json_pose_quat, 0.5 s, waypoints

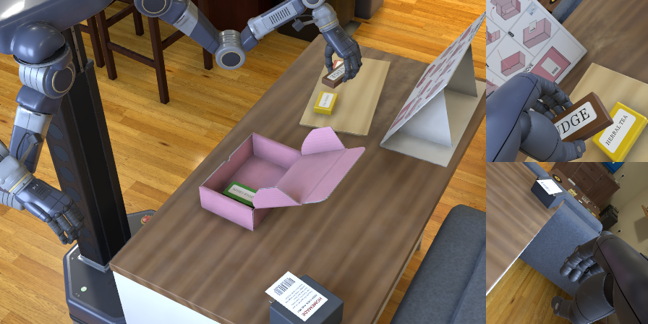R 327 -466 195, 17 2 -98, 98 9 17, 29, tips 15 25 124, 21 69 125, 4 69 125, -13 70 122, -27 72 109. L 554 432 113, 0 1 -100, -97 24 0, 40, tips 16 -17 124, 21 -72 125, 4 -72 125, -13 -72 122, -27 -69 109. Base. Camera 1216 -1127 1320, -40 62 -68, 86 51 -4
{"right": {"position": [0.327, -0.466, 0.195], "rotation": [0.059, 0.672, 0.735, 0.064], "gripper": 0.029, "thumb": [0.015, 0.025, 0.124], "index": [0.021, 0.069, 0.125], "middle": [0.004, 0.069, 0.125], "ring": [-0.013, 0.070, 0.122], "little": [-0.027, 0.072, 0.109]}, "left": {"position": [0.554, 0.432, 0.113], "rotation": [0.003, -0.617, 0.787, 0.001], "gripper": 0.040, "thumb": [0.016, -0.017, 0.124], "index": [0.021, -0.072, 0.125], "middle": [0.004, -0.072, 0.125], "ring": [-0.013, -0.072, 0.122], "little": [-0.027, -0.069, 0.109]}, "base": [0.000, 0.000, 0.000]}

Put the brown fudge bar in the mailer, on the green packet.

{"right": {"rotation": [0.058, 0.672, 0.735, 0.065], "middle": [0.003, 0.068, 0.125]}, "left": {"position": [0.526, 0.283, 0.117], "rotation": [-0.001, -0.431, 0.903, -0.003], "gripper": 0.025, "thumb": [0.016, -0.036, 0.121], "index": [0.021, -0.062, 0.123], "middle": [0.004, -0.067, 0.124], "ring": [-0.012, -0.069, 0.122]}, "base": [0.001, 0.000, 0.000]}
